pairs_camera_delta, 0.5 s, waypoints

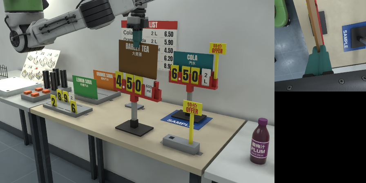R 0 -211 1197, -2 94 33, 61 -25 75, 3. Base. Camera 1389, -2 -96 -30

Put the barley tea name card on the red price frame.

position x=+0 y=+9 z=+4 grip=-3 | base forward=+0 left=+0 turn_left=+0.0
